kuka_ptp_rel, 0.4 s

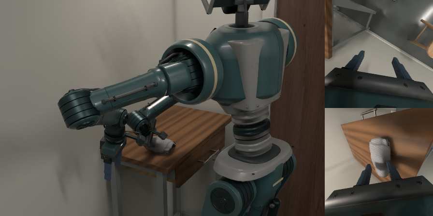R joints 59 -14 -102 62 39 -115 57, 416 5 869, 31 -68 -66, -27 60 -75, 44. L joints 70 74 -107 129 49 -60 95, 333 284 882, 21 -3 -98, -45 88 -13, 79. Torso joints 480. Base. Camera -692 1090 1590, 65 -67 -36, -72 -69 -3

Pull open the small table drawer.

R: PTP_REL {A1 14.77, A2 13.39, A3 -12.72, A4 32.04, A5 9.03, A6 9.50, A7 -0.01}
R: GRIP(43.6)
L: PTP_REL {A1 0.00, A2 -0.79, A3 0.09, A4 0.05, A5 -0.18, A6 -0.48, A7 0.77}
L: GRIP(110.0)
